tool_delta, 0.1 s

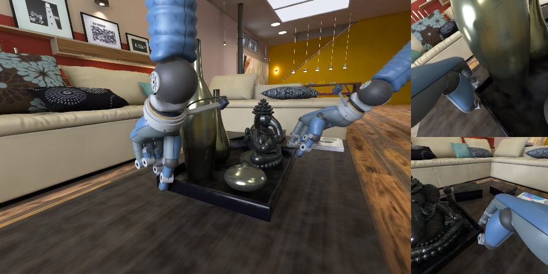R 364 224 767, -52 86 0, -6 -4 100, 8, tips 12 55 194, 28 106 201, 11 72 101, -18 69 90. L -128 227 524, -3 99 13, 61 12 -78, 14, tips 11 -49 196, 27 -108 201, 11 -71 102, -18 -68 91. Camera 312, -1 21 98, 100 3 0

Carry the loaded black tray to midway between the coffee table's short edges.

R478521475502504497492t516517496i506466489m500500500r500500500 L590501495500503502486t517477494i505533490m500500500r500500500
